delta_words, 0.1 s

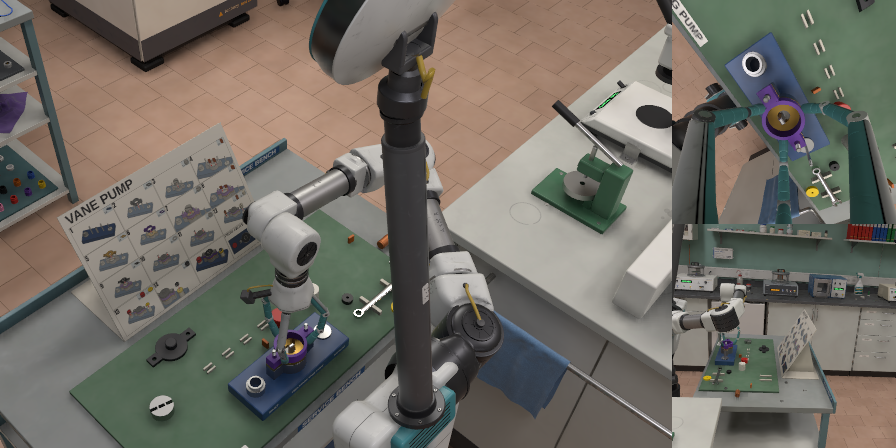R -32 1278 914, -1 100 0, 22 0 98, 61, tips 0 -37 199, 32 18 199, -32 18 199. Camera 1375, 3 72 70, 100 -5 0

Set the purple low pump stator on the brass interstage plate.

R left 1 close 15t500514497i485489496m517489496
